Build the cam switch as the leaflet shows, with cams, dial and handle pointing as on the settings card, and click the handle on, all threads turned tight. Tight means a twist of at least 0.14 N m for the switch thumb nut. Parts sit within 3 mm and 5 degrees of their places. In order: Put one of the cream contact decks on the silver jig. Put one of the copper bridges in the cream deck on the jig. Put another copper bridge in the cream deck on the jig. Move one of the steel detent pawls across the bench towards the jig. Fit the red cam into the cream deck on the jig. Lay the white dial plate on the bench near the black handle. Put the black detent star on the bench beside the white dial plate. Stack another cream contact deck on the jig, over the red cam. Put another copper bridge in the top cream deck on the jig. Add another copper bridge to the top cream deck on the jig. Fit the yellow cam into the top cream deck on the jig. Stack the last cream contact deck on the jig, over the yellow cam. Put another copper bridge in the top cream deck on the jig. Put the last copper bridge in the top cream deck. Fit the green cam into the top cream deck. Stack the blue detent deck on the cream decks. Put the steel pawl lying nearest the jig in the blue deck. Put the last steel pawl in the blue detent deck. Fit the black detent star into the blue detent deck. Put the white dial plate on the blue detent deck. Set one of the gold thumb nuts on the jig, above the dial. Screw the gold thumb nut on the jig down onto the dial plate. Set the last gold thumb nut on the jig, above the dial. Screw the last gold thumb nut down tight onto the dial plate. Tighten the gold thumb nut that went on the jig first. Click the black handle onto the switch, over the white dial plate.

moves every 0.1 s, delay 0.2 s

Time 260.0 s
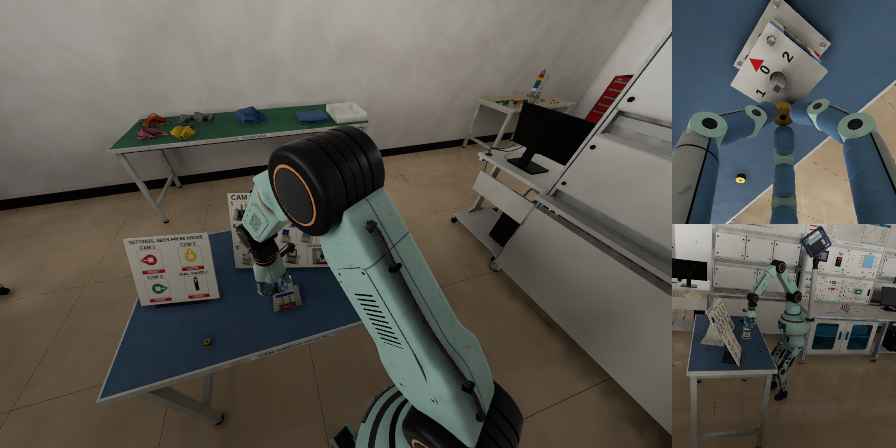C543 R456662346500600500547500412011t500487648i511507647m488507647e501537304

R500502500500500500500t500506496i493495495m507496495
hold
hold
Ri494497497m505497497
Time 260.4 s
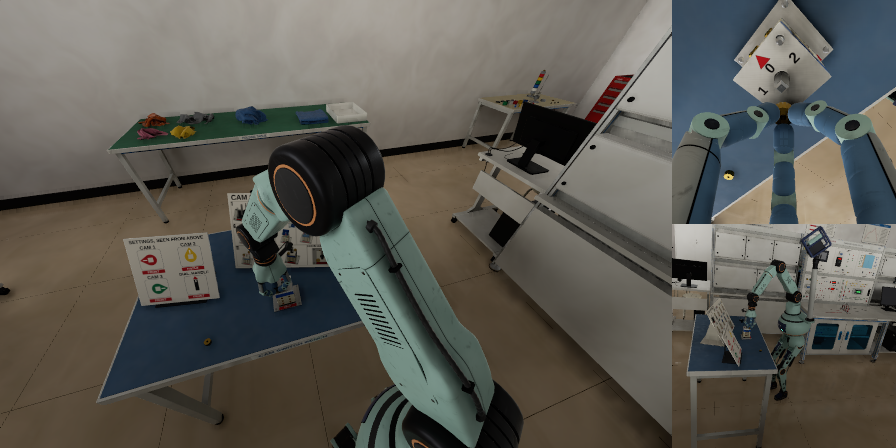C543 R456662346500600500549500413005t500490645i509505645m491505645e501537304

Rt500503499i494496497m506497497
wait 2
R500502500500525500500
R500502500500549500500
R500502500500558501500
R500502500500559501500
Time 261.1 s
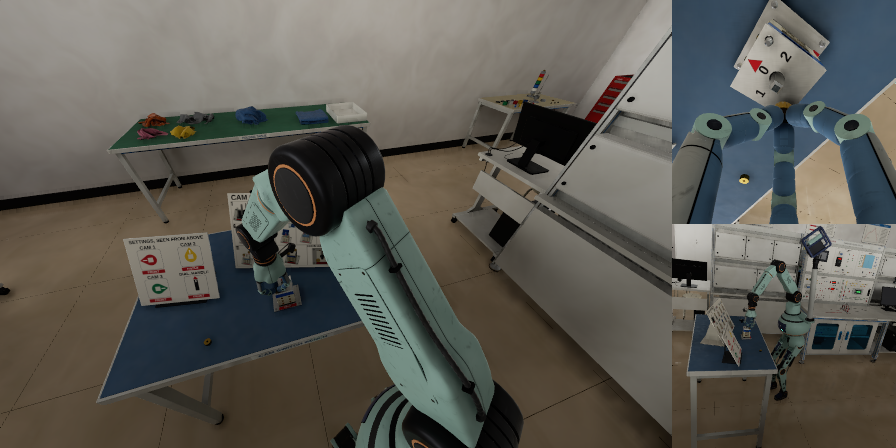C543 R456662346500600500516500401005t500491645i509505646m491505645e501537304

R500502500500559500500
R500502500499559500500
R500502500499560501500
R500502500500559500500
